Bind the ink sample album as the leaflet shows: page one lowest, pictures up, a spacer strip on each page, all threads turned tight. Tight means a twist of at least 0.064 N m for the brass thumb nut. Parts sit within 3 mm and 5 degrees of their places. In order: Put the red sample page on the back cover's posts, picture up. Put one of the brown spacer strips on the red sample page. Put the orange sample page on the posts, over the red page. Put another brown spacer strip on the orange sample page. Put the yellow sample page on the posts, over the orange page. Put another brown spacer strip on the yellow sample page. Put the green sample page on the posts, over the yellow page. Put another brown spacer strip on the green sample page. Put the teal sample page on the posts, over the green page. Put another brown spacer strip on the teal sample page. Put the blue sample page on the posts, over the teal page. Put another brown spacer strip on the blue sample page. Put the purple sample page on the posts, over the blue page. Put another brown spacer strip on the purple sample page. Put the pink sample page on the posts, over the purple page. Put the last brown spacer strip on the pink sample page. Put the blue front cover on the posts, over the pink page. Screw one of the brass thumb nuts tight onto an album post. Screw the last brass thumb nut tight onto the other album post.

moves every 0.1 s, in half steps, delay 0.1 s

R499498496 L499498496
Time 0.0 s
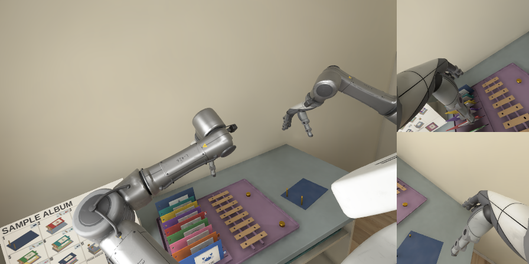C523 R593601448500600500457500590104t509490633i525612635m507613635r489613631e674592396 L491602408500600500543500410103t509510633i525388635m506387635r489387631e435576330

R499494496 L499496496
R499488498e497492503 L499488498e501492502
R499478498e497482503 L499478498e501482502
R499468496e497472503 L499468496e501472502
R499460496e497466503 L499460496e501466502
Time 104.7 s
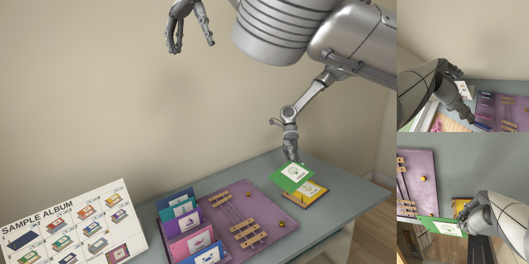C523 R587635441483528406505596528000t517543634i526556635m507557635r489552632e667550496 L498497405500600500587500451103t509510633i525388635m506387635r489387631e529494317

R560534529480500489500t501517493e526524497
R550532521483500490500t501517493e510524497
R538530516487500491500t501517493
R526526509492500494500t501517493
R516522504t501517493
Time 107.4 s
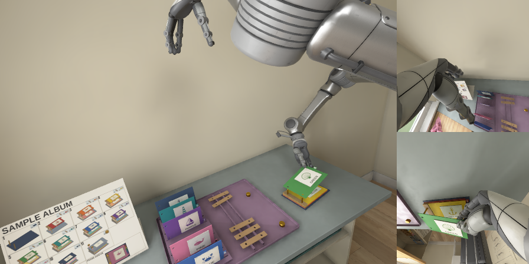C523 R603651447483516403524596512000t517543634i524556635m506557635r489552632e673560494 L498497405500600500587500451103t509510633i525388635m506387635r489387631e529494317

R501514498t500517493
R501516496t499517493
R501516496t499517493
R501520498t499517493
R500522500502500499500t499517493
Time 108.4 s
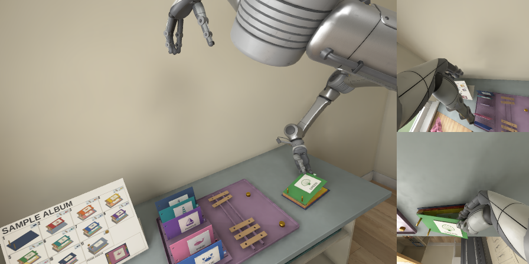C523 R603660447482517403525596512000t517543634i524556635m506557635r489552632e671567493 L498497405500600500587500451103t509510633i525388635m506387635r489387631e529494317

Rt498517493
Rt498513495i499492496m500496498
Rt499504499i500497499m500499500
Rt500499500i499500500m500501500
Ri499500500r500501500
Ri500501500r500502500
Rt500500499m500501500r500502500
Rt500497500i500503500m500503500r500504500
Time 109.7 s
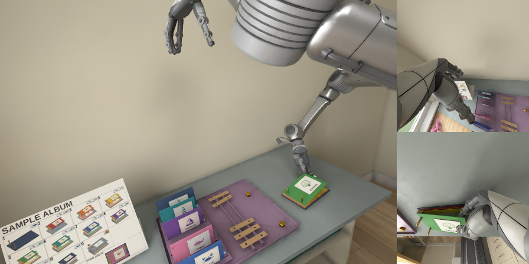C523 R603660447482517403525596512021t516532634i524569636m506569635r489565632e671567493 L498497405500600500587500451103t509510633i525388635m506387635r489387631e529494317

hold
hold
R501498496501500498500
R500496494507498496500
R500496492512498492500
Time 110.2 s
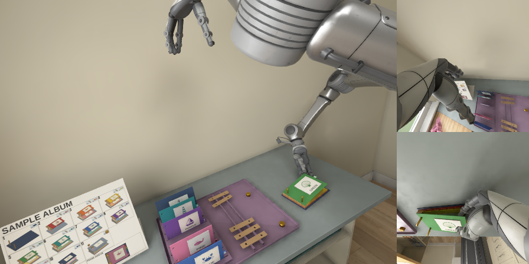C523 R603660447483517403526596512025t515530634i525571636m506572635r489572632e671566494 L498497405500600500587500451103t509510633i525388635m506387635r489387631e529494317

R499496490518496489500e466476505
R498494486520494484500
R496494487524494483500
R501494487526492482500
R512496490523492485500
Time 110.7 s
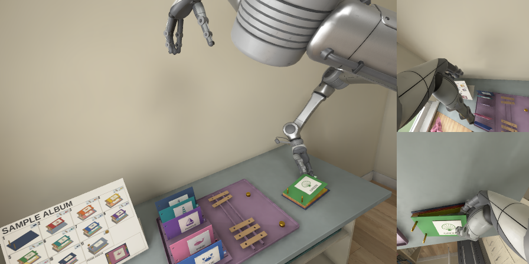C523 R603660445489534407535589528025t515530634i525571636m506572635r489572632e664560495 L498497405500600500587500451103t509510633i525388635m506387635r489387631e529494317

R523496491519494486500
R531498491516494491500
R535498492512494497500
R538502493508494506500
R538502493504494515500
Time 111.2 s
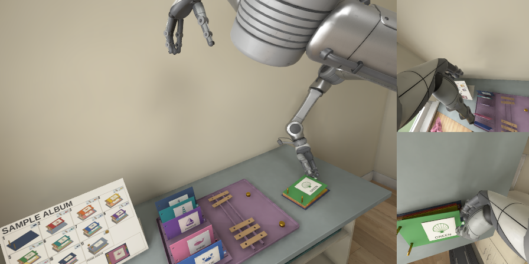C523 R609660444497550413541580544025t515530634i525571636m506571635r489572632e660553495 L498497405500600500587500451103t509510633i525388635m506387635r489387631e529494317

R534490495500496523500
R524472497498496523500
R502454491503494518500
R471444479509492510500
R436454464519488507500e434474500
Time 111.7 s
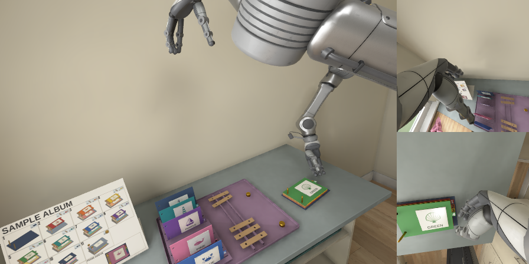C523 R615656443492551414524584548025t515530634i525571636m506571635r489572632e672548495 L498497405500600500587500451103t509510633i525388635m506387635r489387631e529494317

R407472452529482506500e383484498
R390486444535480507500e347490488
R388492443537480506500
R385492439538478508500
R387494439538478508500
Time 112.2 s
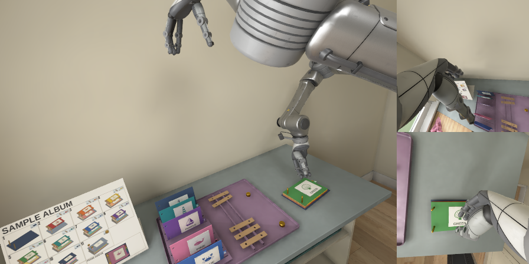C523 R592650432500570429510571570025t515530634i525571636m506571635r489572632e643543493 L497497405500600500587500451103t509510633i525388635m506387635r489387631e529494317

R387494439538480508500
R384496437538480510500
R384496437540478509500e353494394
R386496437540478509500e365496383
R388496436538480510500e381502376
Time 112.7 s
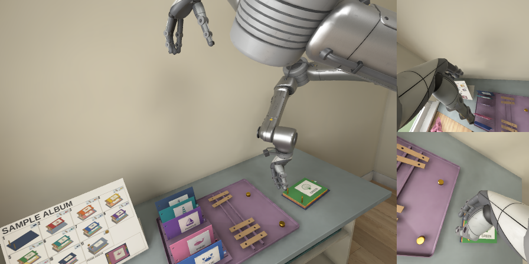C523 R562649417505590457489544589025t515530634i525571636m506571635r489572632e603542472 L498497405500600500587500451103t509510633i525388635m506387635r489387631e529494317

R388498436538480510500e396508369
R391500440538480508500e412512367
R396502442536480509500
R418516453529484508500
R443530466521488507500
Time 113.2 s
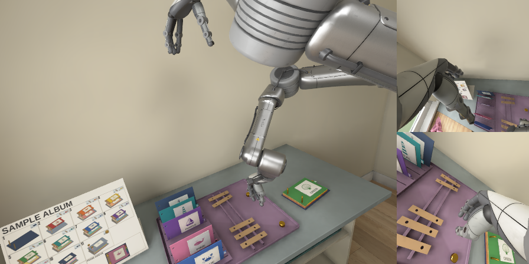C523 R532650402503599490469511595025t515530634i525571636m506571635r489572632e578543438 L497497405500600500587500451103t509510633i525388635m506387635r489387631e529494317

R470534484512494505500
R490528495
R501516502
hold
R504500501
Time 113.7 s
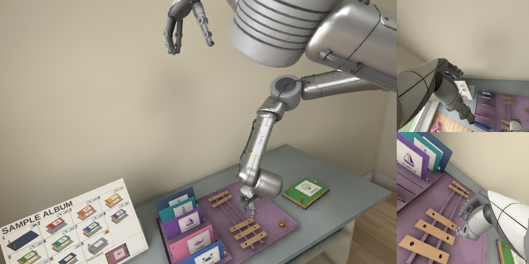C523 R524657398501600500464500593025t515530634i525571636m506571635r489572632e574551425 L497497405500600500587500451103t509510633i525388635m506387635r489387631e529494317

hold
hold
R502498499
R502498501
hold
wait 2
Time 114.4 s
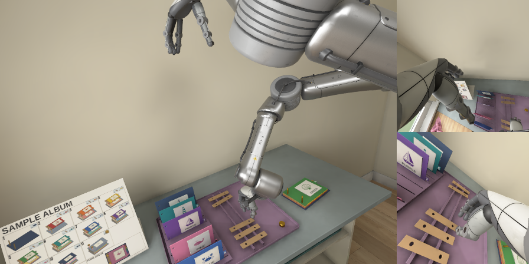C523 R524657398500600500464500593025t515530634i525571636m506571635r489572632e574551426 L497497405500600500587500451103t509510633i525388635m506387635r489387631e529494317

R505506503
R505516503
R503528503
R503534503
R504532501501500502500
R504524501
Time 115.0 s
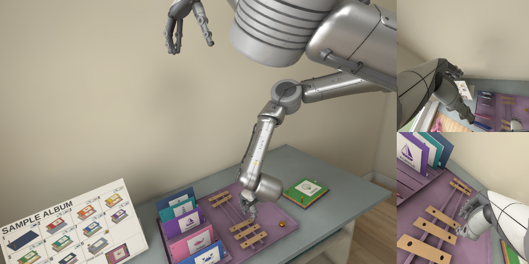C523 R524663399501600500464500593025t515530634i525571636m506571635r489572632e574555425 L497497405500600500587500451103t509510633i525388635m506387635r489387631e529494317

R504516501
R502510501
R501504502
R501500502
R501498504
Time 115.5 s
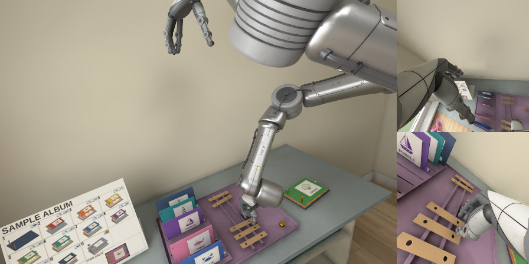C523 R524667399500600500464500593025t515530634i525571636m506571635r489572632e574559424 L497497405500600500587500451103t509510633i525388635m506387635r489387631e529494317

hold
hold
R502498501
R502500501
R504504499
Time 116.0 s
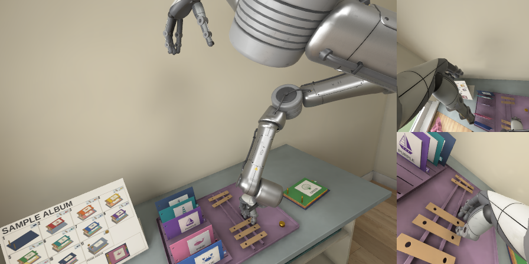C523 R524667399500600500464500593025t515530634i525571636m506571635r489572632e574558424 L497497405500600500587500451103t509510633i525388635m506387635r489387631e529494317

R503506497
R503504497
R504502499
hold
hold
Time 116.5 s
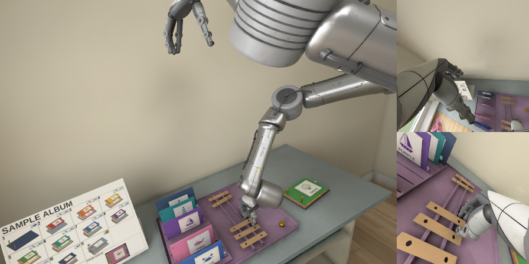C523 R524669399500600500464500593025t515530634i525572636m506571635r489572632e574559423 L497497405500600500587500451103t509510633i525388635m506387635r489387631e529494317

hold
hold
hold
Ri500499499
Ri500497499m500499500r500498500
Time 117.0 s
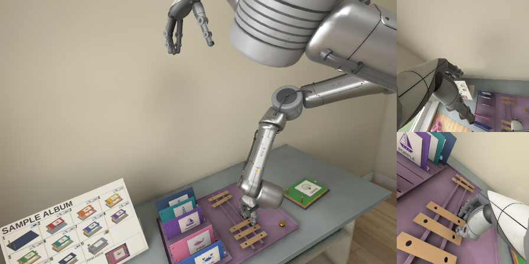C523 R524669399499600500464500593025t515530634i525572636m506571635r489572632e574560423 L497497405500600500587500451103t509510633i525388635m506387635r489387631e529494317

R502500501t501504500i500495500m500495500r500494500
hold
Ri500496500m500495500r500494500
Rt501504500i500495500m500495500r500494500
Rt500502500i500495500m500495500r500494500
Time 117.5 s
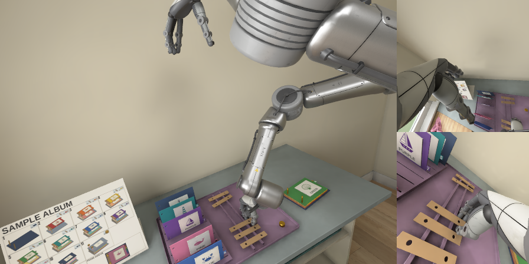C523 R524669399500600500464500593018t515531634i525566635m506566635r489565632e574560424 L498497404500600500587500451103t509510633i525388635m506387635r489387631e529494317

Ri499500500m500500499
R502500501t501510497i499497498m500499498
Rt502518495i499493497m500497498
Rt502521493i499490496m500494498
Rt502519494
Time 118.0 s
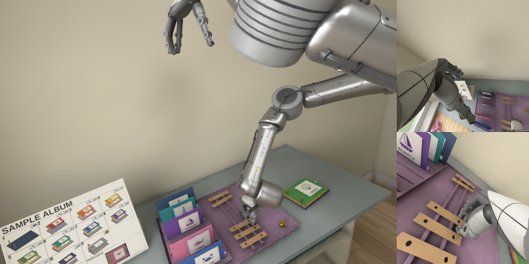C523 R524669399500600500464500593015t516533634i525565635m506566635r489560632e574560424 L497497405500600500587500451103t509510633i525388635m506387635r489387631e529494317

R502496501t501518494i498489496m500492497
R502492501t501518494
R502482501t501518494
R504468501t501518494
R511446501500504500500t501518494
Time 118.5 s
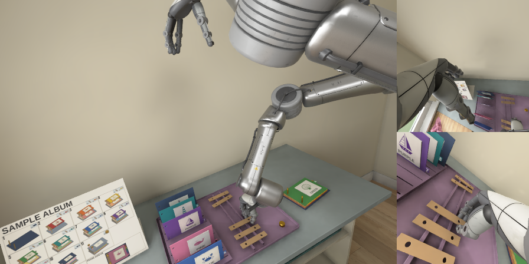C523 R524666399500600500464500593015t516534634i524565635m507565635r489560632e574558424 L497497405500600500587500451103t509510633i525388635m506387635r489387631e529494317

R520432503500510500500t501518494
R539440506500524500500t501518494
R559456510500540500500t501518494
R577474513499552498500t501518494
R588486517499558498500t501518494
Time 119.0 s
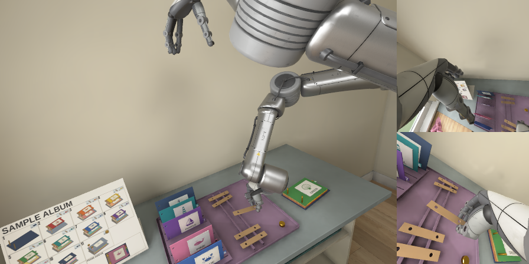C523 R533653401499600500485500599015t516534634i524565635m507565635r489560632e575548429 L498497404500600500587500451103t509510633i525388635m506387635r489387631e529494317

R592492515499562498500t501518494
R592490517501562498500t501518494
R592490517501562498500t501518494
R592492515499562498500t501518494
R592490515499562498500t501518494
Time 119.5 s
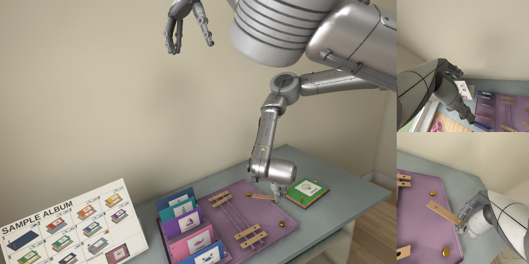C523 R557650406498600501540500592015t516534634i524565635m507565635r489560632e579550439 L497497405500600500587500451103t509510633i525388635m506387635r489387631e529494317

R592492517499560496500t501518494
R590492516499560496500t501518494
R585496513499556498500t501518494
R570506511499544498500t500518494
R548516507499532498500t500518494
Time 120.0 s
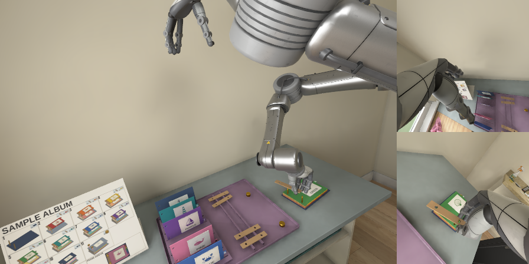C523 R579648410499600500580501560015t516534634i524565635m507565635r489560632e588554455 L498497405500600500587500451103t509510633i525388635m506387635r489387631e529494317

R526520503499518498500t500518494
R511516501t500518494
R504510499t500518494
R501502498499500498500t500518494
Rt500518494i499490497
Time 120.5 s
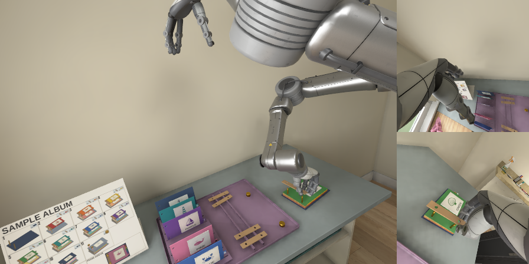C523 R583652411500600500586500551015t516534634i524565635m507565635r489560632e592559459 L497497405500600500587500451103t509510633i525388635m506387635r489387631e529494317

R502498499t500518494
R502500499t500518494
R504506499500502500500t500518494
R504512499501502498500t500518494
R504520499503504495500t500518494
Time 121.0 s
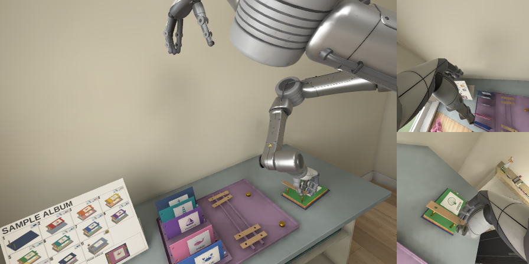C523 R584653411501600500587499550015t516534634i525565635m507565635r489560632e592559459 L498497405500600500587500451103t509510633i525388635m506387635r489387631e529494317

R504524499500504494500t500518494
R503522497t500518494
R502518499500500500500t500518494
R502516499t500517494
R502514499t500517494
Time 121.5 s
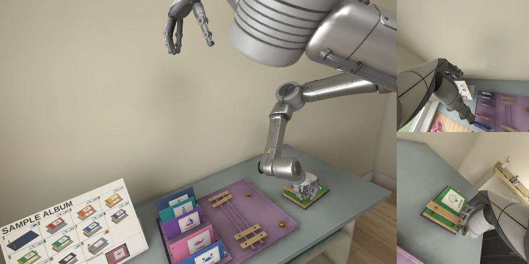C523 R584659411504600501588496548015t516534634i525565635m507565635r489560632e592564457 L498497405500600500587500451103t509510633i525388635m506387635r489387631e529494317

R502510499t500517494m499492497
R502506499t500517495
Rt500517495
Rt500518495
Rt500518494m500493497
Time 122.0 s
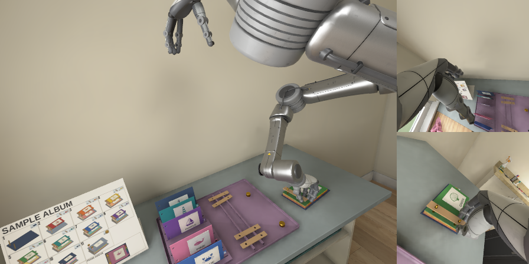C523 R584661411504600501588496548015t516534634i525564635m506565635r489560632e592566456 L498497405500600500587500451103t509510633i525388635m506387635r489387631e529494317

Rt500518494
Rt500518494
R502504499t500518494
R502510499t500518494
R502512499t499518494
R502512499t499518494
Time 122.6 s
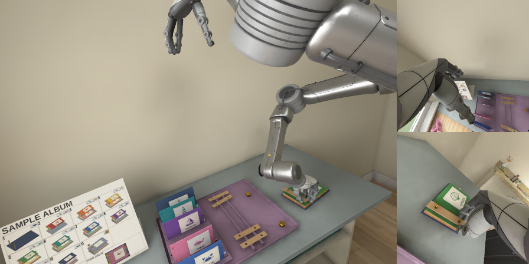C523 R584663411504600501588496548015t516534634i525565635m507565635r489560632e592567456 L498497405500600500587500451103t509510633i525388635m506387635r489387631e529494317

Rt499518494
Rt499518494
Rt499518494
Rt499518494
Rt499513496i499492497m500494498
Rt500505499i500497499m500498499
Rt500499500i500501500m500501500
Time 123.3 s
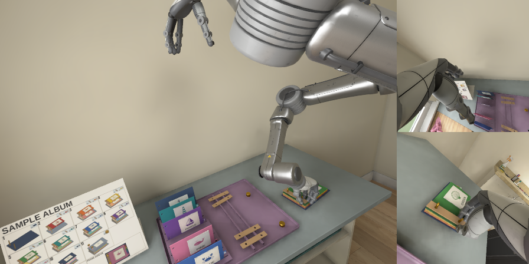C523 R584664411504600501588496548015t516534634i525565635m507565635r489560632e592568456 L498497405500600500587500451103t509510633i525388635m506387635r489387631e529494317

Rr500501500
Ri500501500m500501500r500502500
Rt500500499i500501500m500501500r500502500
Rt500498500i500503500m500503500r500504500
Rt499496500i500504500m500504500r500504500
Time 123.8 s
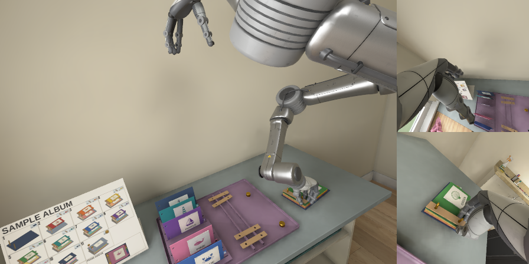C523 R584664411504600501588496548019t515532634i525567635m507567636r489561632e592568456 L498497405500600500587500451103t509510633i525388635m506387635r489387631e529494317

Ri500504500m500504500r500504500
Rt500499500i500503500r500506500
Rr500508500
Rr500506500
hold
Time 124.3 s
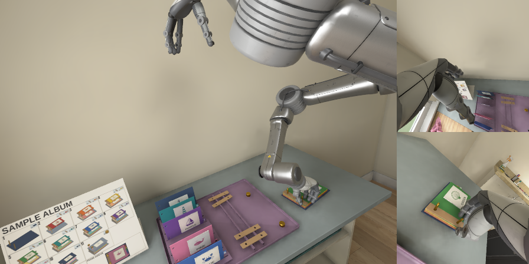C523 R584664411504600501588496548027t515529634i525572635m507572636r489570632e592568456 L498497405500600500587500451103t509510633i525388635m506387635r489387631e529494317

hold
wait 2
R502496499
R502486499
R500474500
R498456499
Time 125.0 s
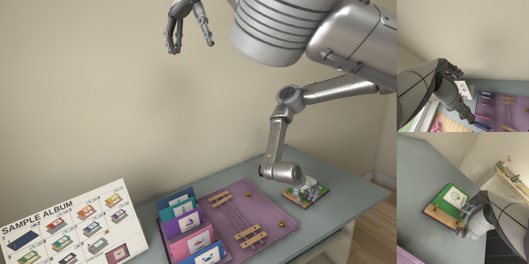C523 R584662411504600501588496548027t515529634i525572635m507572636r489573632e592567456 L498497405500600500587500451103t509510633i525388635m506387635r489387631e529494317

R489442499502496501500
R465438502502486508500
R438444503503476512500
R412458506506468515500
R394470507508462521500
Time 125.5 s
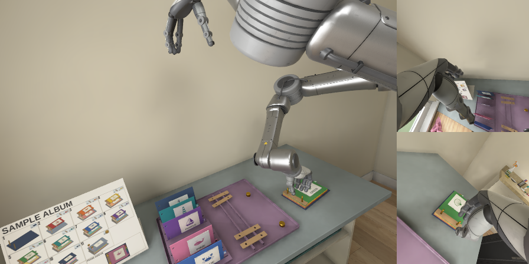C523 R574648411497600503581501559027t515529634i525572635m507572636r489573632e589556456 L498497405500600500587500451103t509510633i525388635m506387635r489387631e529494317

R386474508507460523500
R386474508507458523500
R386474508507458523500
R386474510507458525500
R386476510507458525500
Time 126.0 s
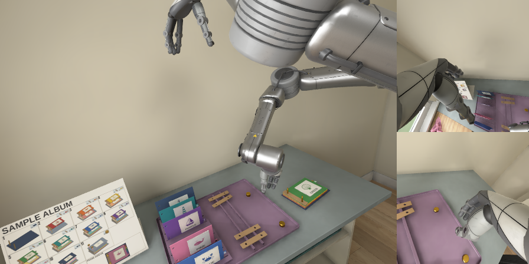C523 R539641413475597503549510586027t515529634i525572635m507572636r489573632e581544444 L498497405500600500587500451103t509510633i525388635m506387635r489387631e529494317

R387476512507458525500
R387476512507458525500
R385474512507456525500
R385474512507458525500
R385474514507458525500
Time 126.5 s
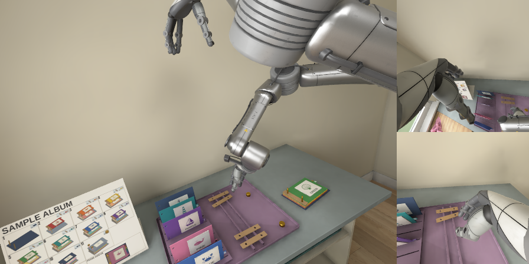C523 R510636415458591496514511598027t515529634i525572635m507572636r489573632e579540440 L497497405500600500587500451103t509510633i525388635m506387635r489387631e529494317

R387476513507458525500
R385476512507458525500
R387478513505458526500
R394482514505460526500
R416500512505468519500
